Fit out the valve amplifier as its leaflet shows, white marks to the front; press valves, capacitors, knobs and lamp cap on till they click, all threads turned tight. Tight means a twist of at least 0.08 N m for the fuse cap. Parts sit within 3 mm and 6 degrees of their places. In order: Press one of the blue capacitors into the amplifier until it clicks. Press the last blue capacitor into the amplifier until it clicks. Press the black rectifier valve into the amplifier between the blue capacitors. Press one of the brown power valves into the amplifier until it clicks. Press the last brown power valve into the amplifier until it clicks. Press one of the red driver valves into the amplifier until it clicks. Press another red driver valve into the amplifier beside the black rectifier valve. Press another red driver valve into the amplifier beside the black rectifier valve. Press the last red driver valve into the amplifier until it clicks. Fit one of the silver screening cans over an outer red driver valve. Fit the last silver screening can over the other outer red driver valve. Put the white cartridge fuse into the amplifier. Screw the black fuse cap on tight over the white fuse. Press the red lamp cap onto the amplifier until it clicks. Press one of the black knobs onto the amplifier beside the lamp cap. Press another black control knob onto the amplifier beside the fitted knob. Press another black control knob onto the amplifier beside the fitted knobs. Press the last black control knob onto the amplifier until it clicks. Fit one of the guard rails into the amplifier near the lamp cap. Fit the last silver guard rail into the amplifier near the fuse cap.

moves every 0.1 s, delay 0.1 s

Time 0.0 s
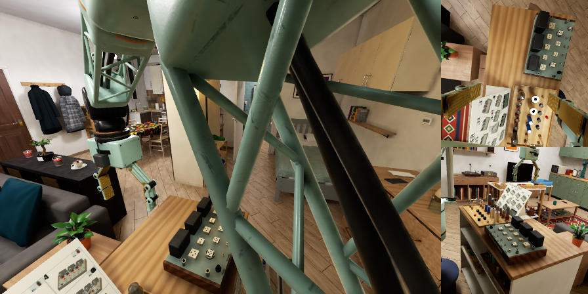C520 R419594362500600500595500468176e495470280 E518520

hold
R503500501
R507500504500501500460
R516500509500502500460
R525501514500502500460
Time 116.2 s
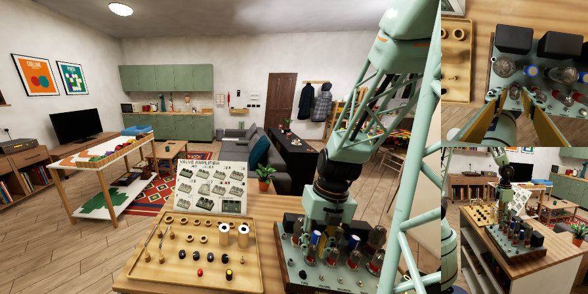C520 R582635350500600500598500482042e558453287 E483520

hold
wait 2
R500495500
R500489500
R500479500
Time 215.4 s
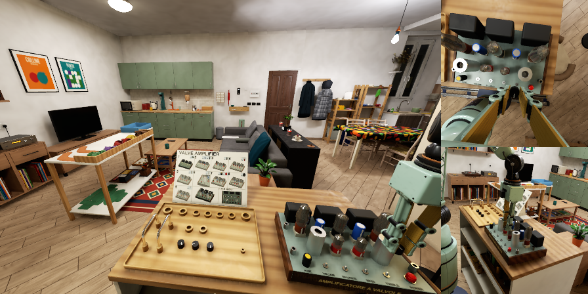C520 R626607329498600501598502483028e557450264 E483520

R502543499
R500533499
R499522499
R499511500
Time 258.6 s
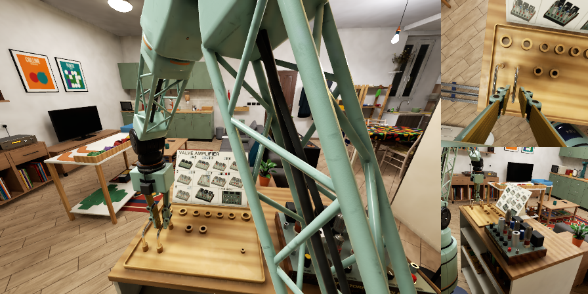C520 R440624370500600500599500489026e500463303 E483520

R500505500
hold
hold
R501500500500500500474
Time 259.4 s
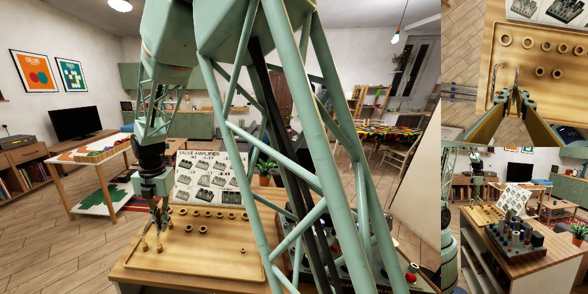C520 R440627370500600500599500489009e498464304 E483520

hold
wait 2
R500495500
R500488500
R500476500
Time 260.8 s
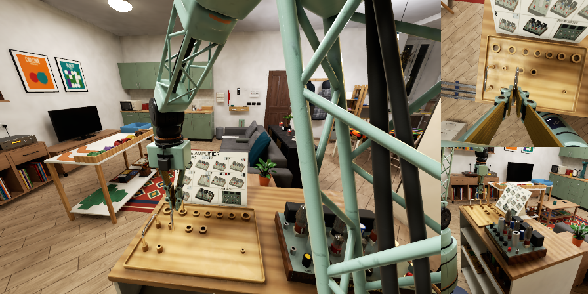C520 R462600371497600500599503488008e523454286 E483520

R560488502
R560488501500501496500
R561488500
R561488499
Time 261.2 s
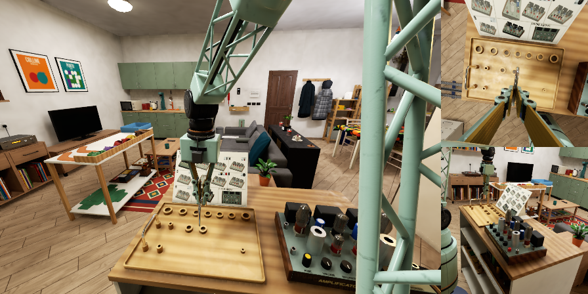C520 R484595371497600500599503488008e531451279 E483520

R560488499
R560488499500501497500
R560488498
R560488496
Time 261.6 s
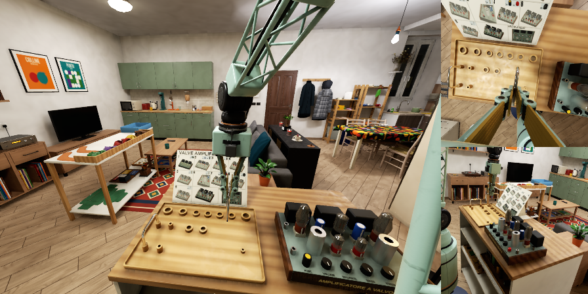C520 R510590371497600500599503487008e540450270 E483520

R560488496
R561488495
R560488495
R560488493499501496500
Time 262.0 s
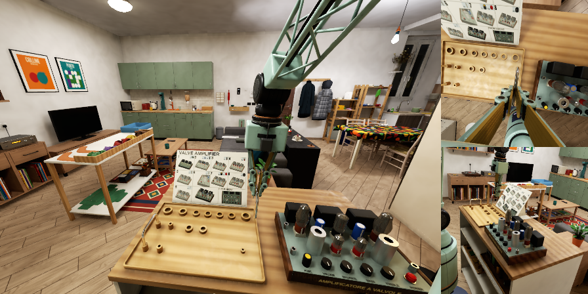C520 R538584368496600501599504487008e544449260 E483520

R560489493
R560489492
R560488490
R560488489499501495500
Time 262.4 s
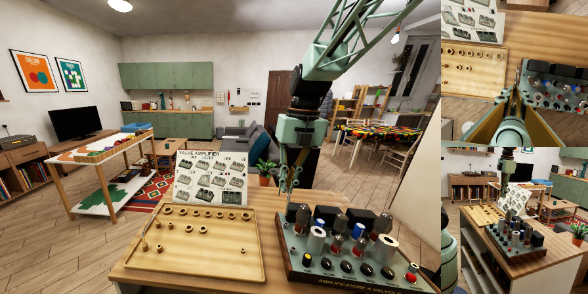C520 R560579366496600501599504486008e545449258 E483520

R560488489
R559489489499501496500
R559488488
R559488487
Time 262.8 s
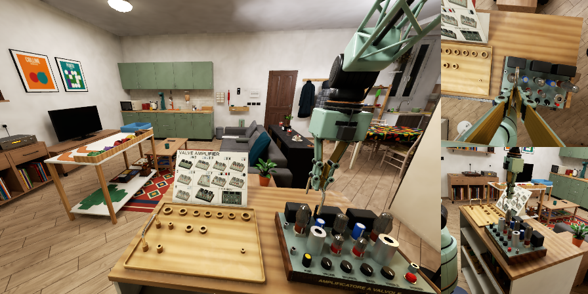C520 R585574361497600501599503485008e546449257 E483520

R559488486
R559489485
R559489485498501496500
R559489485
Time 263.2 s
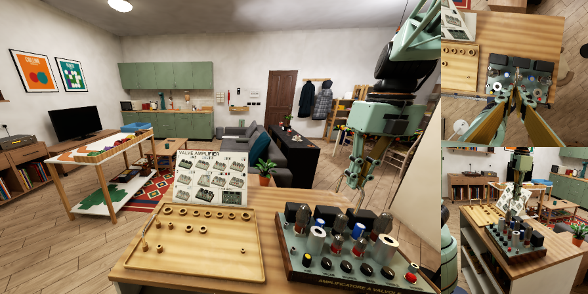C520 R612567354497600502599503484008e550449261 E483520

R558489484498501497500
R558492484
R558498484
R553514485
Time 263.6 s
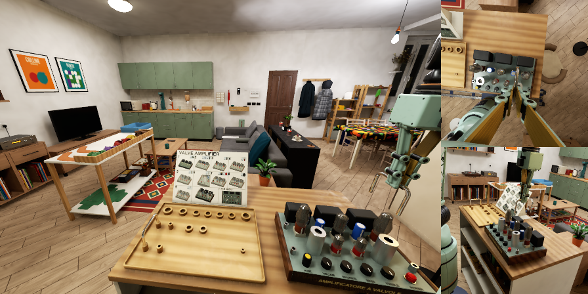C520 R636563347497600501599503483008e559450266 E483520

R546531487499501497500
R531547492
R516556496
R505560499
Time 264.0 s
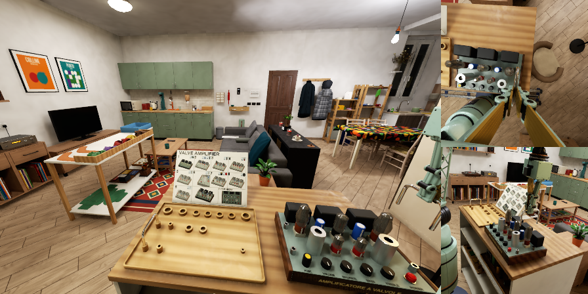C520 R653578342497600500598503482008e570452273 E483520

R501557499
R500549500
R499539500
R499527500
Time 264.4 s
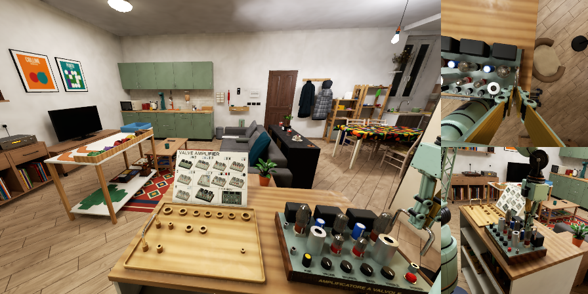C520 R654598342499600500598501482008e575454278 E483520

R500516500
R500507499
R500503500
hold
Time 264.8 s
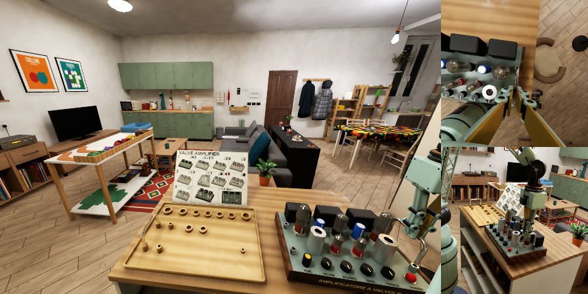C520 R653606342500600500598500483008e578455280 E483520

hold
hold
R500502500
R500504500
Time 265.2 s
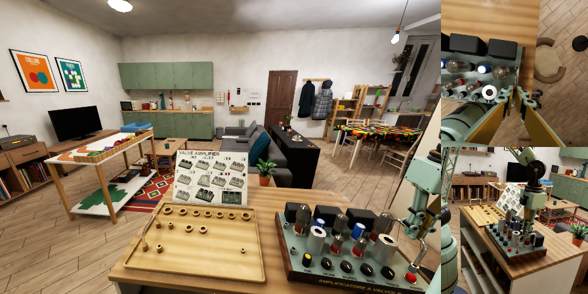C520 R653607342500600500598500483008e578455280 E483520

R500504500
R500504500
R500504500
R500504500
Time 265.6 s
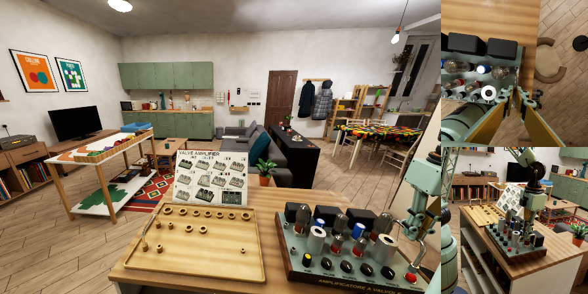C520 R653608342500600500598500483008e579455281 E483520

R500502500
hold
hold
R500504500
R500509500
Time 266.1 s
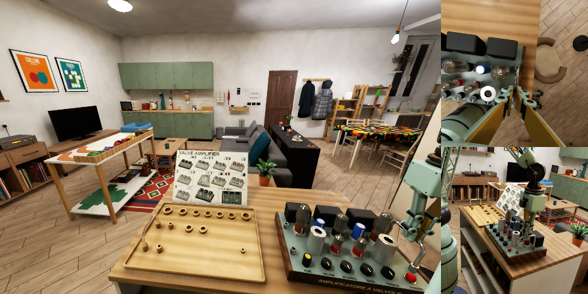C520 R653609342500600500598500483008e580455281 E483520

R500510500
R500508500
R500506500
R500505500
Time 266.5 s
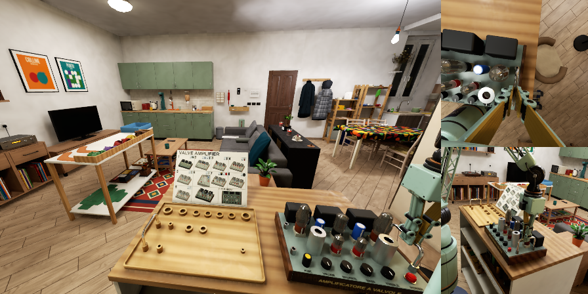C520 R653613342500600500598500483008e581456283 E483520

hold
hold
R500500500
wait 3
R500500500500500500516
hold
hold
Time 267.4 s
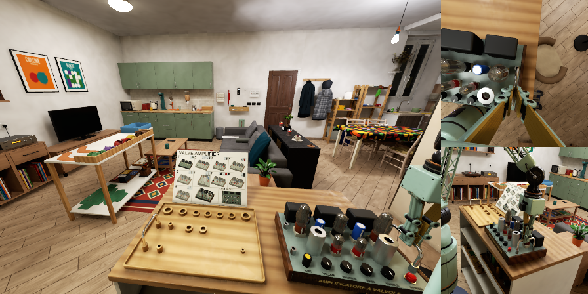C520 R653614342500600500598500483008e582456283 E483520

hold
hold
hold
hold
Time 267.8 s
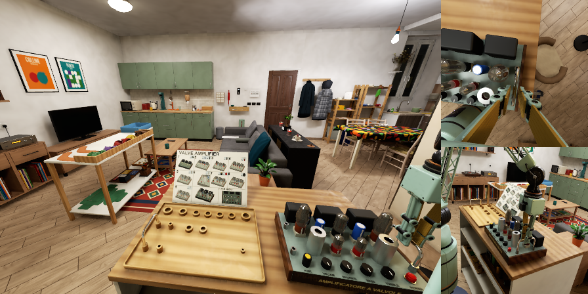C520 R653614342500600500598500483024e582456283 E483520

hold
R500496500
R500490500
R499478500
R498467500
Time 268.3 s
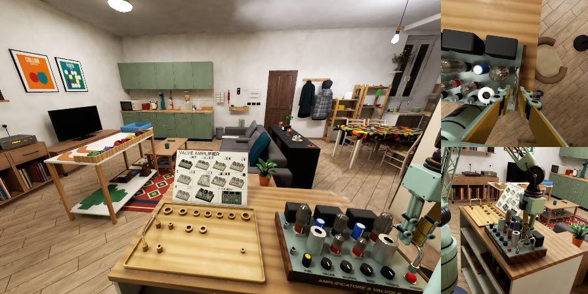C520 R653611342500600500598500483024e579455281 E483520

R492456500
R484453502
R469460504
R456472506499499501503
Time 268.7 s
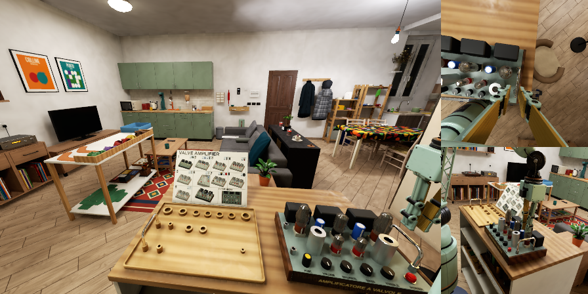C520 R650595342501600501598500483024e571452275 E483520

R447487507499499501503
R443499507500499502503
R443506506500500502500
R443508506
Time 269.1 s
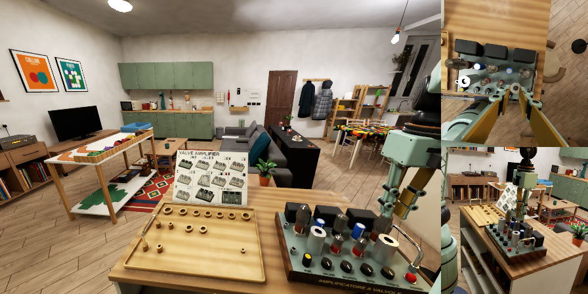C520 R626588346502600500599498484027e555449265 E483520

R442508507
R442508507501499503500
R442508507
R443508506
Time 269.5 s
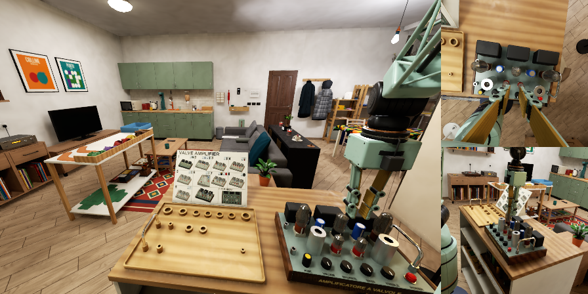C520 R605591348503600499599497484027e549449260 E483520

R442509507
R443508507501499504500
R443508506
R445508506
